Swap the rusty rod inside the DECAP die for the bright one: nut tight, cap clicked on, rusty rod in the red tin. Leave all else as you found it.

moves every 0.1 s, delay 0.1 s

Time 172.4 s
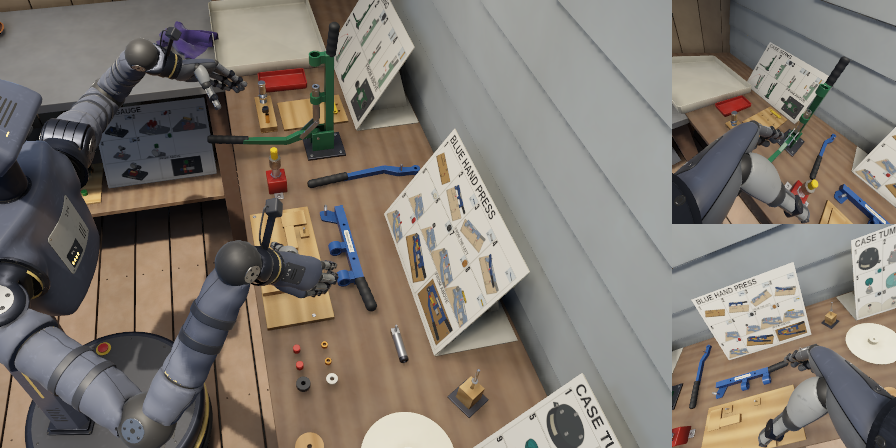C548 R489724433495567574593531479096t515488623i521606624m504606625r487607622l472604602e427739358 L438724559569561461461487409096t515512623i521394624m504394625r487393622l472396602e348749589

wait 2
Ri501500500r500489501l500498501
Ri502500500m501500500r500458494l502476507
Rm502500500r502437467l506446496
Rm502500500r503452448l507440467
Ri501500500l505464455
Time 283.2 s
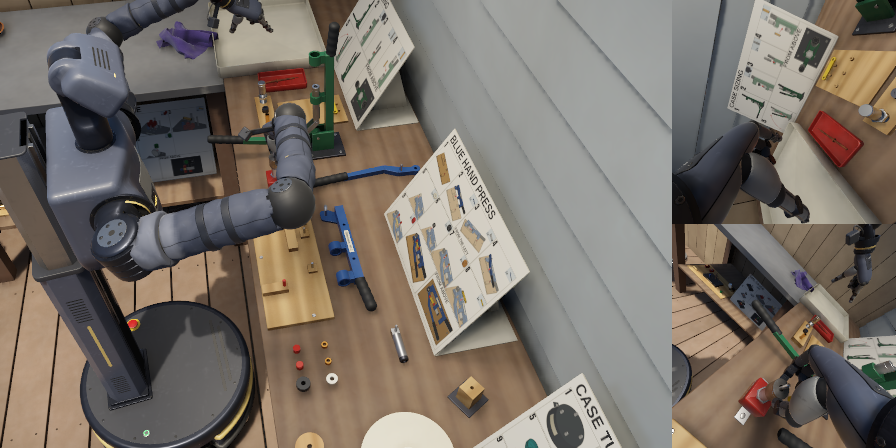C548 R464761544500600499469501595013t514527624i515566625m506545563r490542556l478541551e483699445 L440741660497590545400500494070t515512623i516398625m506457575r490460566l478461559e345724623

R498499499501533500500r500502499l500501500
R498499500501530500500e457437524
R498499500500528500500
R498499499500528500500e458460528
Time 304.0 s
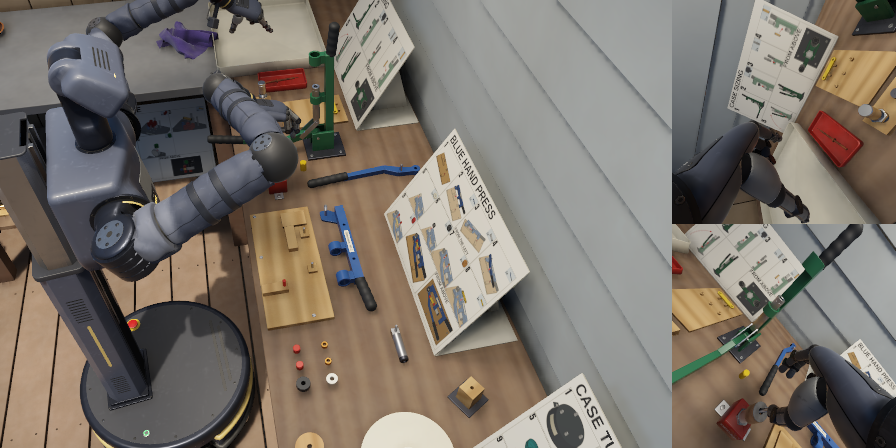C548 R468747548518598496586486549046t515518625i524580626m506578625r490540566l479539560e474691467 L440741660497590544400500494070t515512623i516398625m506457575r490460566l478461559e344724623

R512500512496466494500t500507499i500495499m500496499r500500498l500500499e510507479
R513502513496468494500t500499500i500498500m500499500r500501500l500501500e509509482
R515509515496468494500t500506499i500494499m500495499r500500499l500500499e510514484
R517517516496467494500t500500501i500498500m500498500r500500501l500500501e510519487
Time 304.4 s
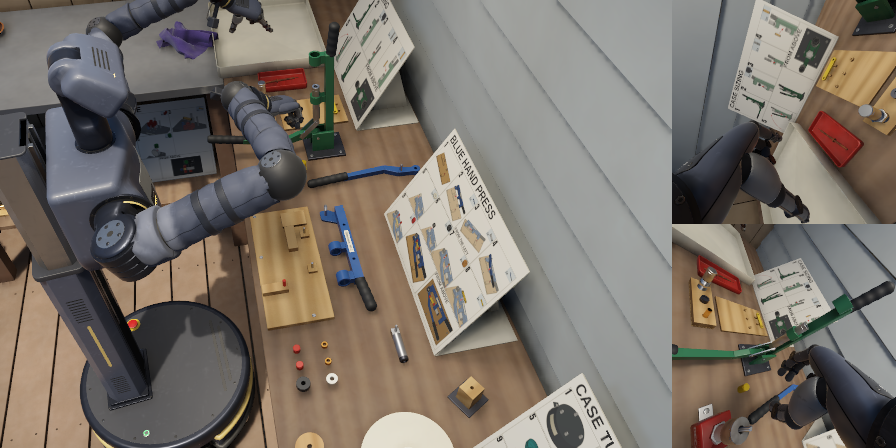C548 R473747553527596501555484582037t515522624i524575625m506574625r490540565l479539559e478694458 L440740660498589545400500494070t515512623i516398625m506457575r490460566l478461559e344724623

R514522513497468495500t500504500i500498500m500498500l501500500e509519488
R509523508497469495500t501511498i499494499m500495499r500500498l500500498
R506525504496467494500t500499500i500499500m500499500r500500501l501500500
R505527503496465494500r500500501l500500501
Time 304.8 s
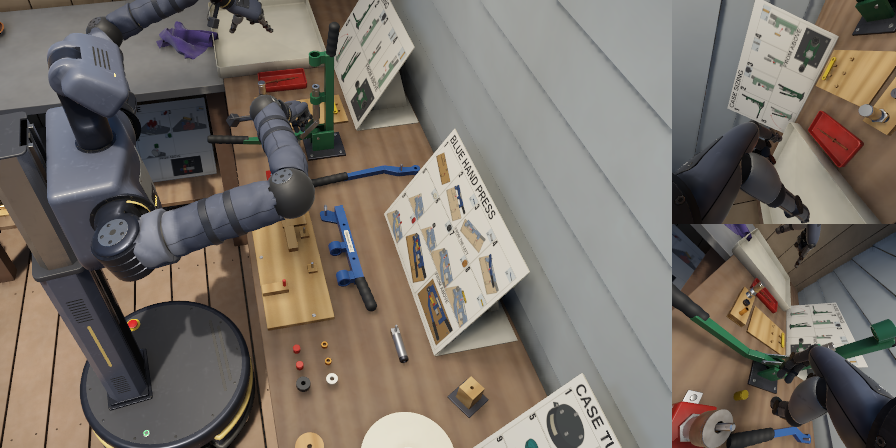C548 R479757559534593511502488599025t516530623i523569625m506569624r490540565l479539558e482701453 L440741660497589545400500494070t515512623i516398625m506457575r490460566l478461559e344724623

R504528502496466494500t499493501m500502501r500500501
R503528501496467494500
R502525500497472495500
R501519500498479497500
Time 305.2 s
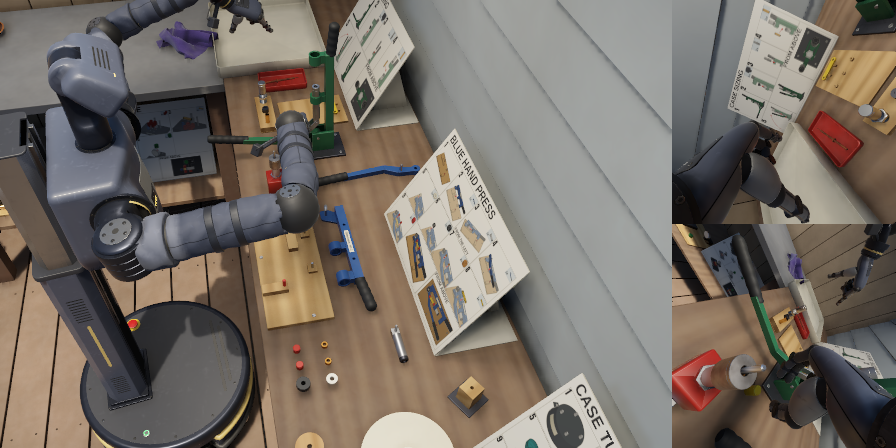C548 R480769561534591522453496588034t515523624i524571625m506571625r490540566l479539560e484710452 L440741660497590545400500494070t515512623i516398625m506457575r490460566l478461559e344724623

R500513499498486498500
R500508499499492498500
R500504500499496498500
R500502500499498499500
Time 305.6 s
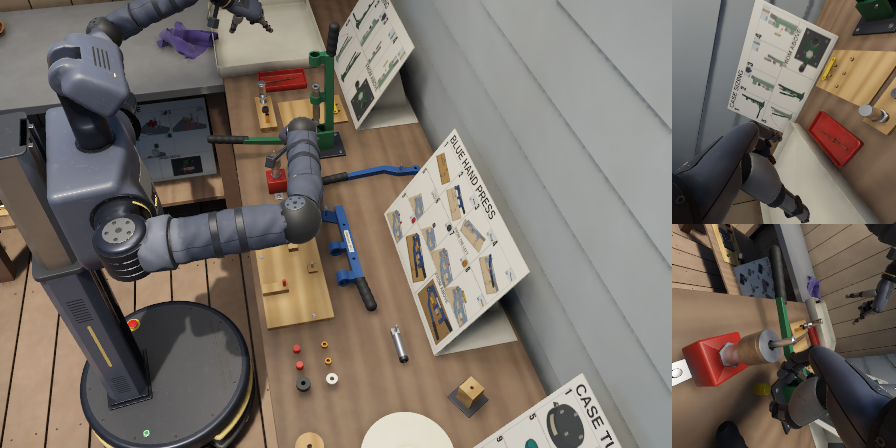C548 R480774561532591526438499578034t515523624i524571625m506571625r490540566l479539560e485719452 L440741660497590545400500494070t515512623i516398625m506457575r490460566l478461559e344724623

R500501500500499500500
hold
hold
R500500500
R500506500
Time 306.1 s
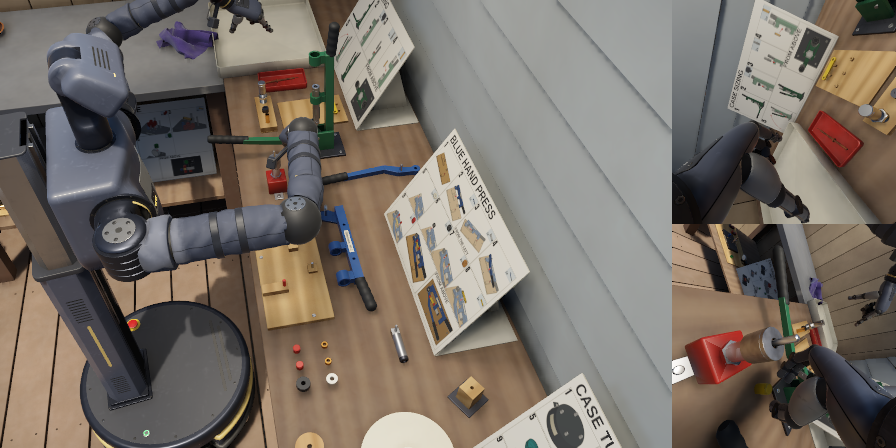C548 R480775561532591526437500578034t515523624i524571625m506571625r490540566l479539560e485720453 L440741660497589545400500494070t515512623i516398625m506457575r490460566l478461559e344724623

R500512499
R500515499
R500514500t500504500i500497500m500496500
R500513500t500505500i500496500m500495500e500505502
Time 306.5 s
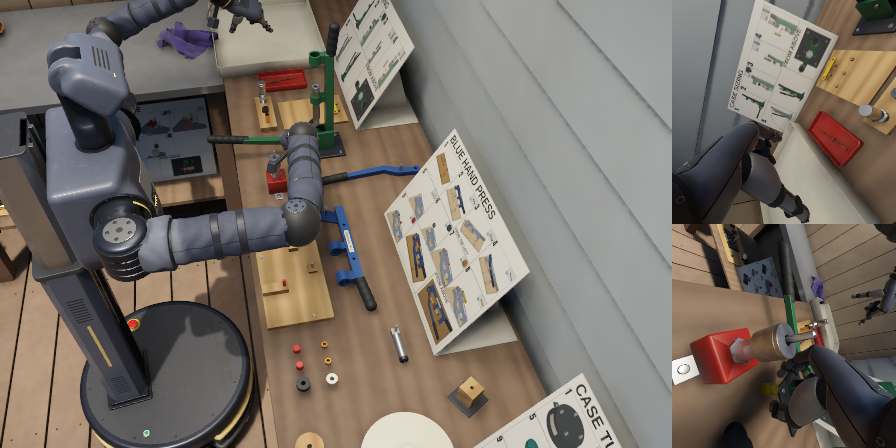C548 R480779561532591526437500578034t515523624i524571625m506571625r490540566l479539560e485722453 L440741660497589545400500494070t515512623i516398625m506457575r490460566l478461559e344724623

R500510500t500505500i500496500m500495500e500503501
R500506500t500504500i500496500m500495500e500501501
Rt500504500i500496500m500495500
Rt500504500i500496500m500495500
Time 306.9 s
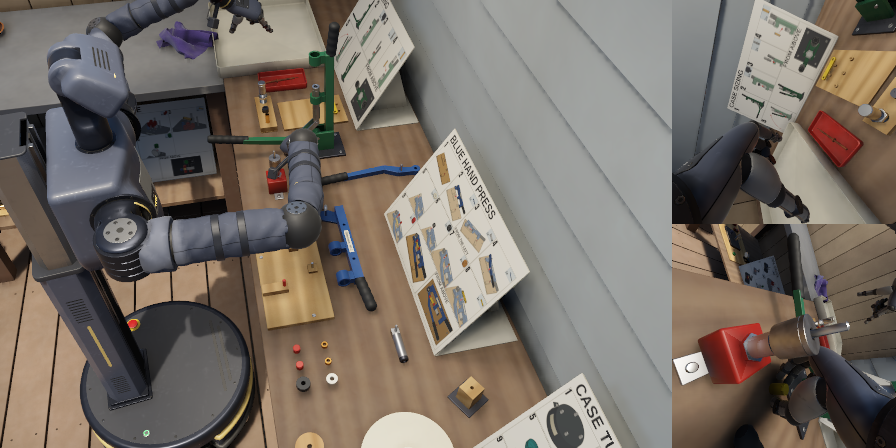C548 R480783561532591526437500578023t515528624i524566625m506565625r490540566l479539560e485724453 L440741660497590545400500494070t515512623i516398625m506457575r490460566l478461559e344724623

Rt500504500i500496500m500495500
R499499499t500504500i500495500m500495500
R500491499t500502500i500495500m500498500
R500481500500501500500t500499500i500495500m500500499
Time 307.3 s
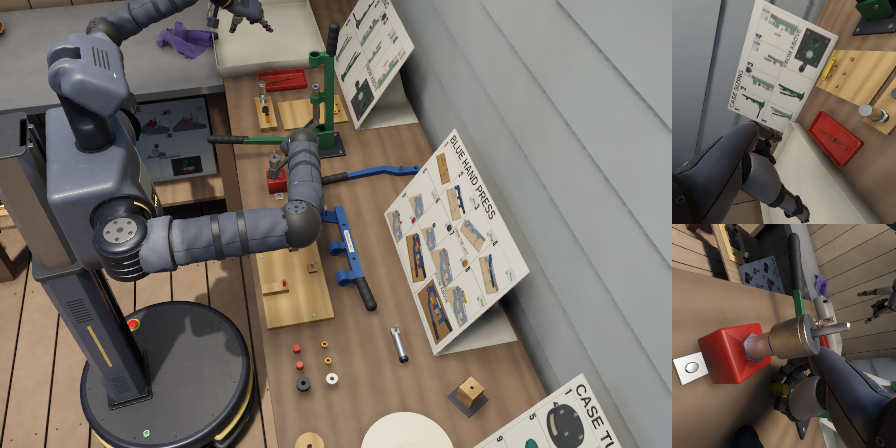C548 R480783561532591526437500578013t515532625i524561625m506560626r490540566l479539560e485723453 L440740660497589545400500494070t515512623i516398625m506457575r490460566l478461559e344724623

R498471498499503501500t500505498i500499499m500497498
R496465495498505502500t501512497i499498499m500494498r500500497l500500498
R491462491498506503500l501500497e498469493
R486463487499507503500i499496498r500500497e497466489
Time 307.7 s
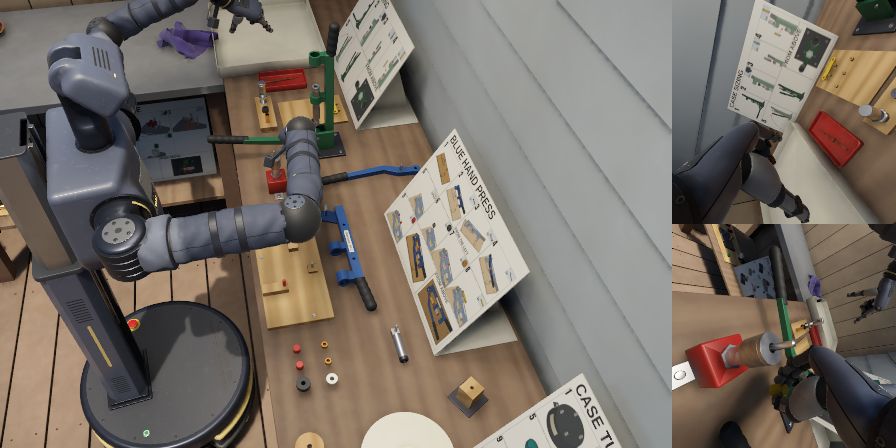C548 R479772560532592524440500580011t515533624i524559625m506558625r490540565l479539559e485717452 L440741660497589545400500494070t515512623i516398625m506457575r490460566l478461559e344724623

R480464480498508503500i499495498r500500497l501501497e497469483
R475466475498508503500m499493497r500500497e495468480
R476470475498507503500t501512496i499495498r500500497l500500498
R479476478498506503500t501513495i499494498m500493496r500500497l500500498
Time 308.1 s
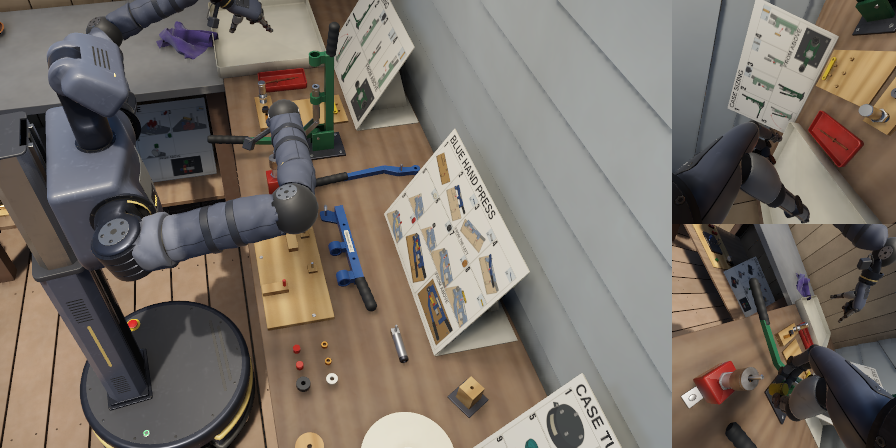C548 R473758553531593519448500586011t516533624i524560625m506559626r490540562l479540556e483702445 L440740660497590545400500494070t515512623i516398625m506457575r490460566l478461559e344724623

R485483485499505502500t501514495l500500498
R491490491499503501500m500493497r500501498l500501498
R495494495r500501498l500501498
R497496497499501501500
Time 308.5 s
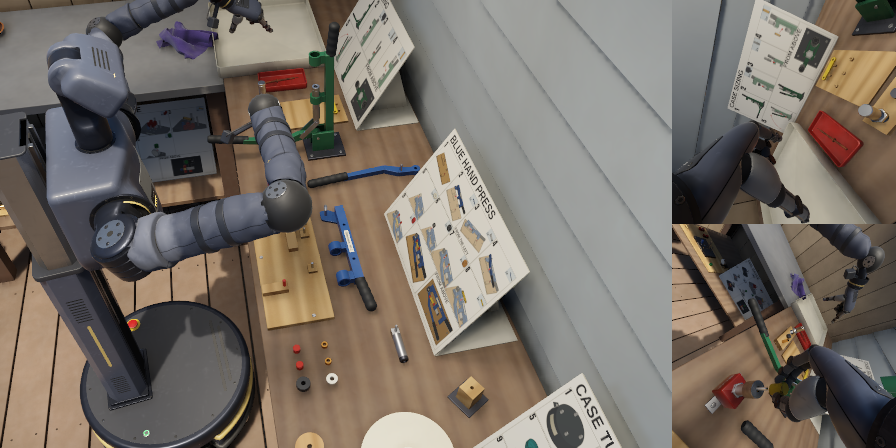C548 R464748544529594515456500590010t516534624i524560625m507558625r490540558l479540553e481695439 L440740660497590545400500494070t515512623i516398625m506457575r490460566l478461559e344724623

R498498498
R499499499t501513496r499501499l500501499
hold
hold
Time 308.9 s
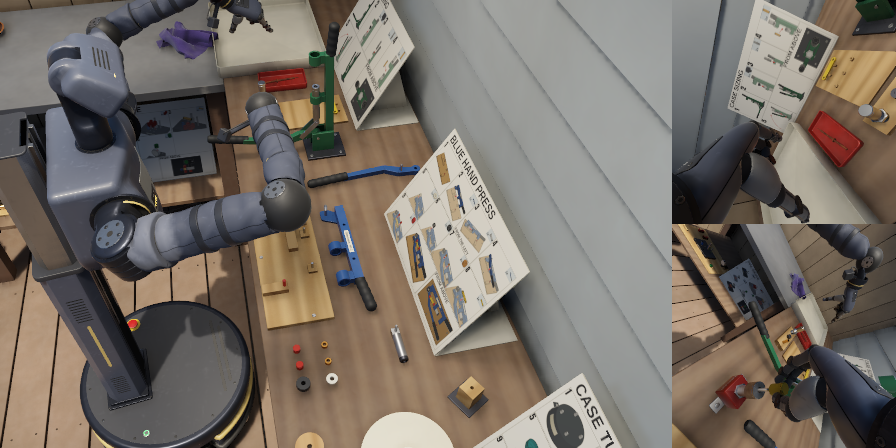C548 R463747543529595513457500590010t516534624i524560625m506558625r490541556l478542551e481694439 L440740660497589545400500494070t515512623i516398625m506457575r490460566l478461559e344724623

Rr500502499
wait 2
R500502500
R500505501
R500507501
R500507500
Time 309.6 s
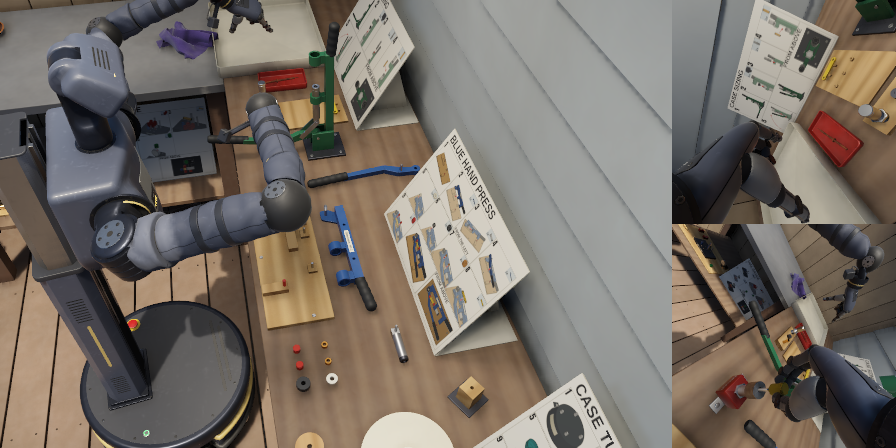C548 R464748543529595513457500590010t516534624i524560625m506558625r490543555l478542551e481695439 L440740660497589545400500494070t515512623i516398625m506457575r490460566l478461559e344724623

R500506499
R500505499
hold
hold
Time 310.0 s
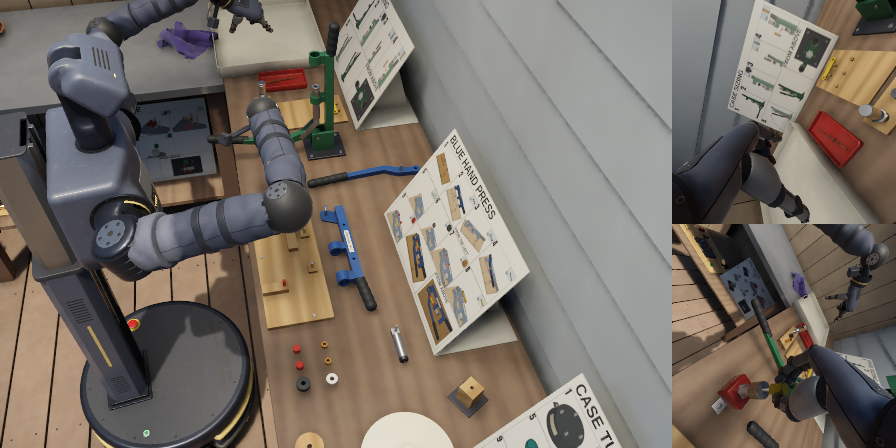C548 R464751543529595513457500590010t516534624i524560625m506558625r490543555l478542551e482696439 L440741660497589545400500494070t515512623i516398625m506457575r490460566l478461559e344724623

R500500500t500513496m499492496
hold
R500501500t501516495i499493498m499490496r500500501
R500506500t502525490i498488496m500487493l500500501
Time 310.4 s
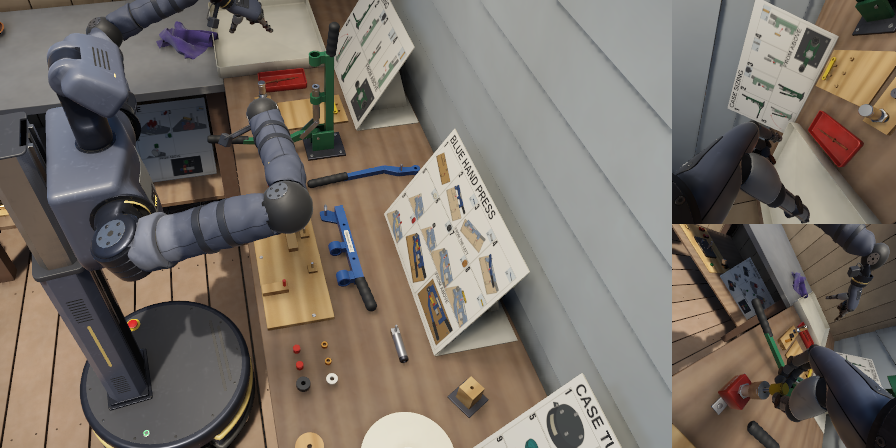C548 R464751543529595513457500590010t515534624i524559625m506558625r490543555l478542551e482696439 L440741660497589545400500494070t515512623i516398625m506457575r490460566l478461559e344724623

R500511499t502527489m500486493
R500511499t502528488i497487495m499485492e501502500
R500509500r500500499l501500500e501502500
R500508500e501502501
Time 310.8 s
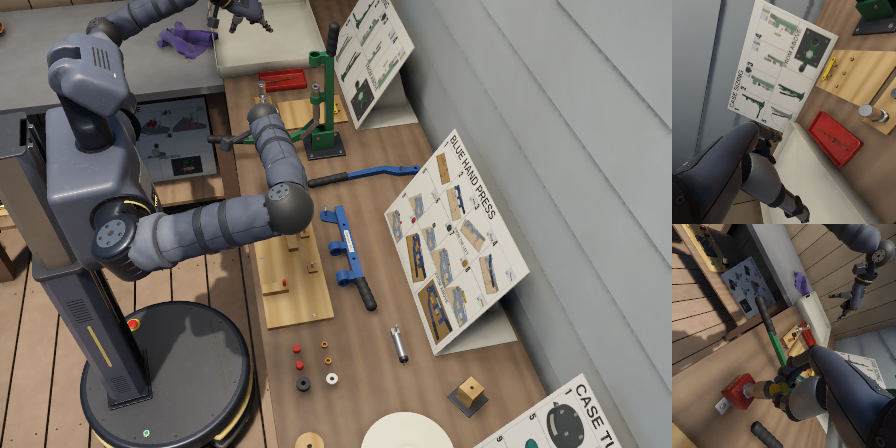C548 R464755543529595513457500590009t516534624i524559625m506557625r490543557l478542551e482697440 L440740660497589545400500494070t515512623i516398625m506457575r490460566l478461559e344724623

R500508500t502524491i498489496m501487494l500500499e501503501
R501509500500500500500t502526489i498488495m501487493e501503501
R501510500t502527488i498487495m501486493
hold
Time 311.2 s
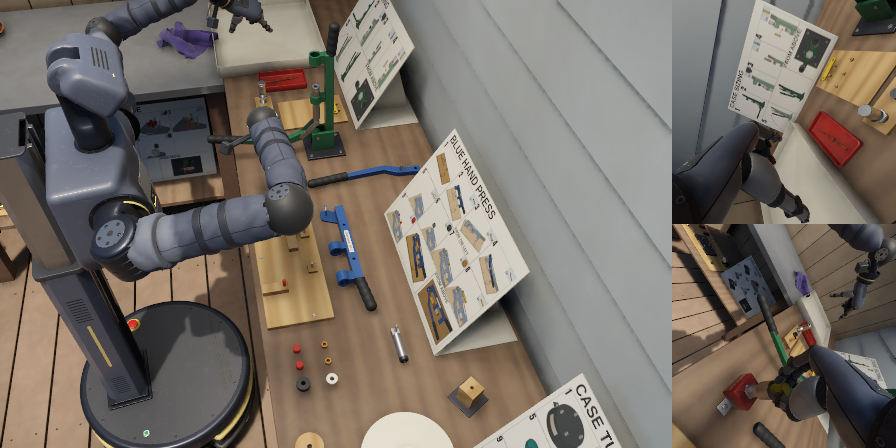C548 R463756543529595514457500590008t515534624i523558625m505557625r490543556l478542551e482697440 L439740660498589545400500494070t515512623i516398625m506457575r490460566l478461559e344724623

R501507500
R501503500
R500499499
R500498499
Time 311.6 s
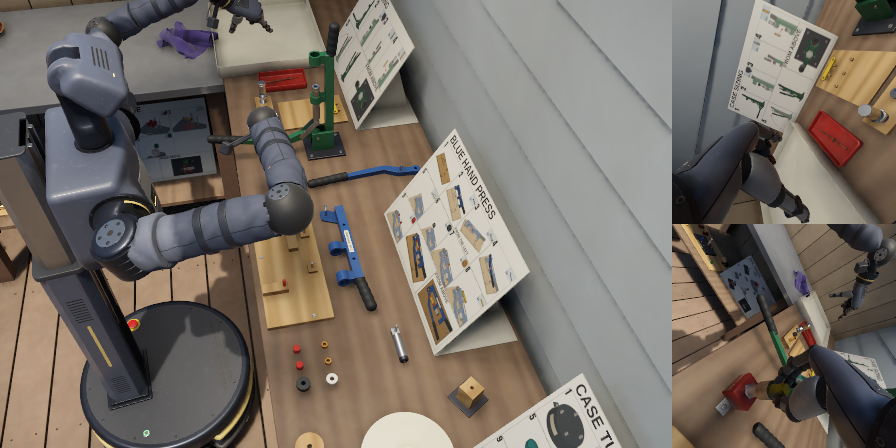C548 R464756543529595514457500590009t515534624i523558625m507557625r490543556l478542551e482697440 L440741660497589545400500494070t515512623i516398625m506457575r490460566l478461559e344724623

R500497500
hold
hold
hold
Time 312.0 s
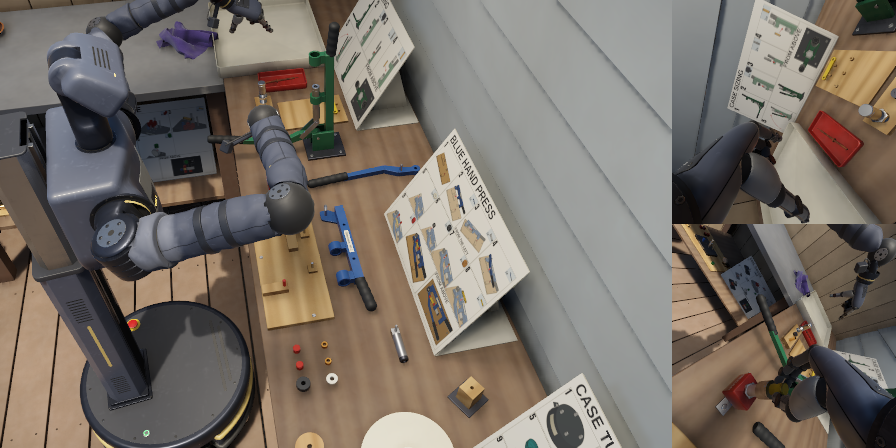C548 R464756543529595513457500590009t516534624i523559625m507557625r490543556l478542551e482697440 L440741660497590545400500494070t515512623i516398625m506457575r490460566l478461559e344724623

Rt501521492i499491497m498489494
R500499499t500507498i500497499m499496498
R500500499t500499500i500501500m501501500
R500500500t500498500i499502500m501502500
Rt500497500i499503500m501503500
R499497499t500496500i500504500m500504500
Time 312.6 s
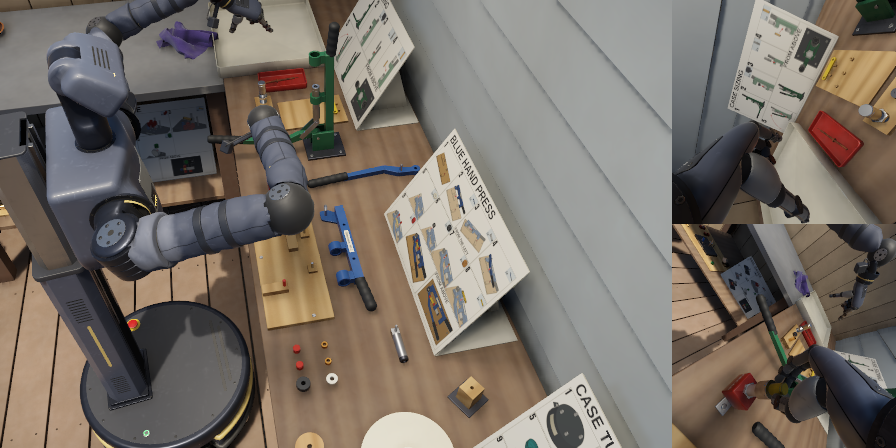C548 R464756543529595514457500590013t516532624i524561625m507559625r490543556l478542551e482697440 L440740660497589545400500494070t515512623i516398625m506457575r490460566l478461559e344724623

R499487499t499489500i500511500m500514500r500498504l501498503
R499477498t499497500i500504500m499506500r500499504l500499503
R498470491t499492500i500509500m499510500r500498507l501498506
R495467482t500486500i500515500m499514500l500499504e493484480
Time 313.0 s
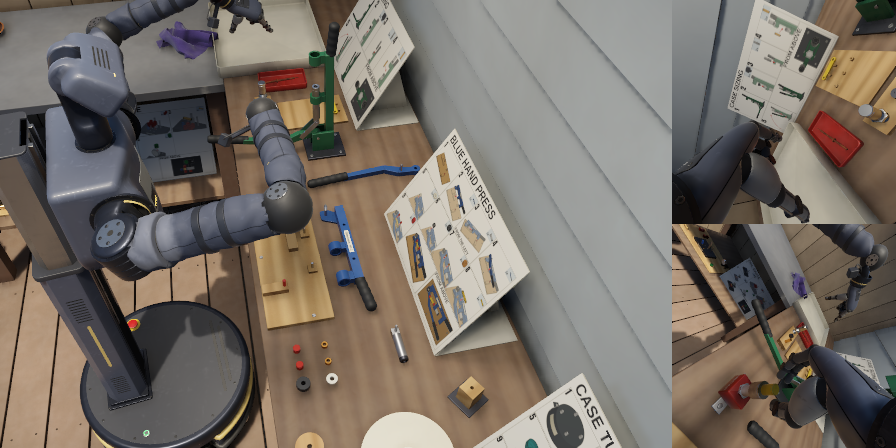C548 R463751543529595514457500590030t515524624i524569625m507570625r490541559l478541553e482695439 L440741660497589545400500494070t515512623i516398625m506457575r490460566l478461559e344724623

R491467468t500478500i500522500m500521500r500500504e491484468
R488468458t500475500i500525500m500524500r500500502l500500502e490488459
R488472458t500477499i500521499m500523500r500500502e490492459
R490477463t500485498l501500502e490495465
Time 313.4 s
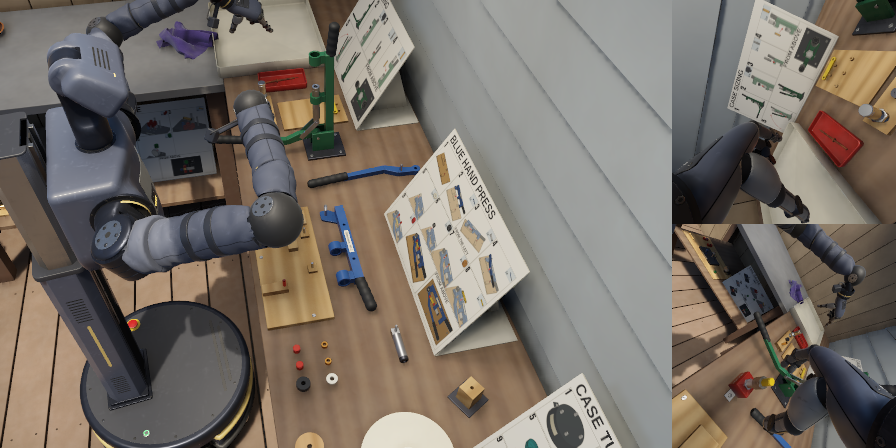C548 R460736530529595514457500590075t515503625i524593626m506592626r490541564l478540557e478689426 L440741660497590544400500494070t515512623i516398625m506457575r490460566l478461559e344724623

R492483473i500505499r500500501e491497474
R495488482r500500501
R497494491
R499499496
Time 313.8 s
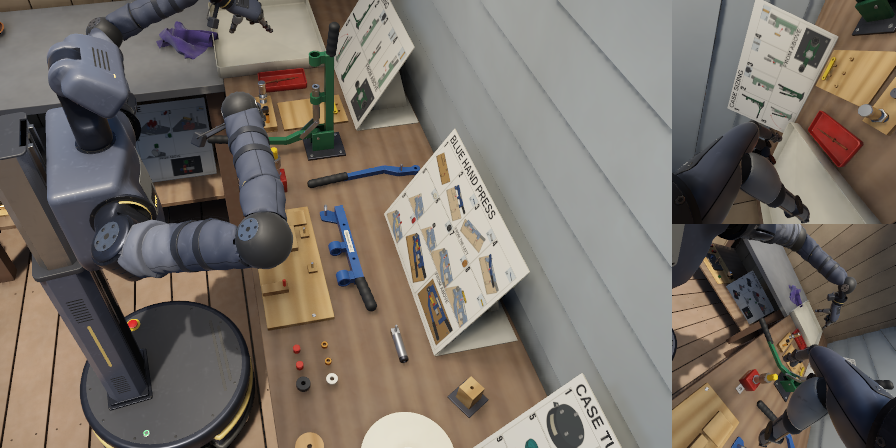C548 R457728517529595514457500590096t515488623i524606624m506606626r490540566l479539559e475688414 L440741660497590545400500494070t515512623i516398625m506457575r490460566l478461559e345724623

hold
hold
hold
hold
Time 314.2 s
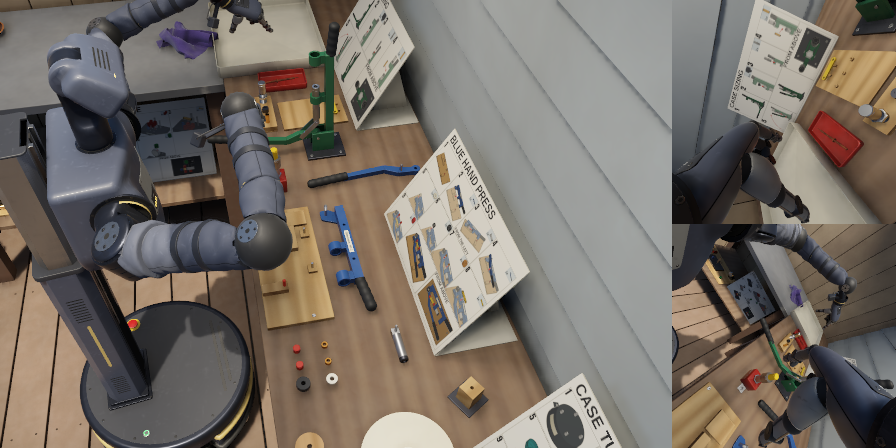C548 R457728517529595514457500590096t515488623i524606624m506606626r490540566l479539559e474688413 L440740660497589545400500494070t515512623i516398625m506457575r490460566l478461559e345724623

hold
hold
hold
hold
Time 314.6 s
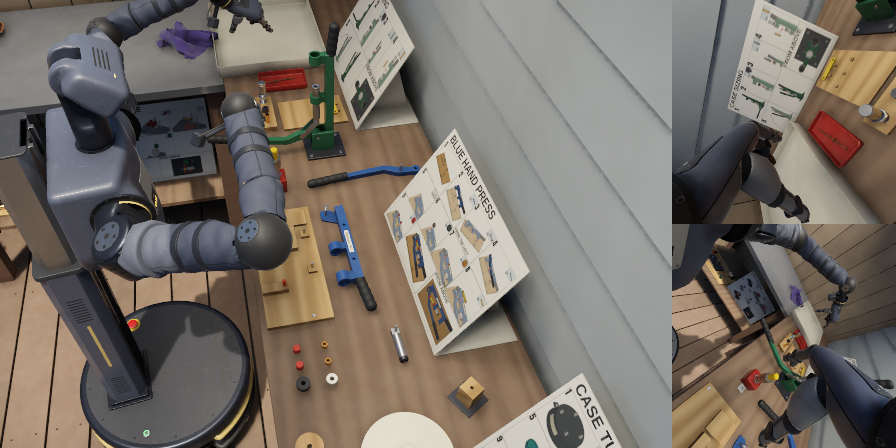C548 R457728517529595514457500590096t515488623i524606624m506606626r490540566l479539559e474688413 L440740660497589545400500494070t515512623i516398625m506457575r490460566l478461559e345724623

hold
hold
hold
hold
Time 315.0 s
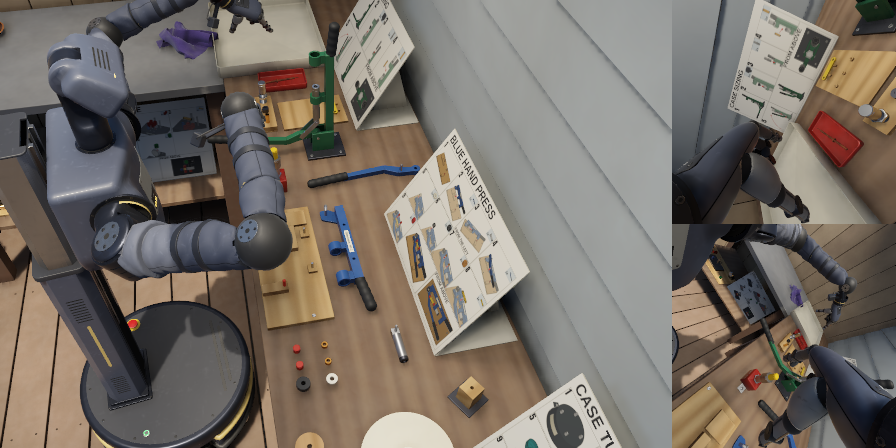C548 R457728517529595514457500590096t515488623i524606624m506606626r490540566l479539559e474688413 L440740660497589545400500494070t515512623i516398625m506457575r490460566l478461559e345724623

done
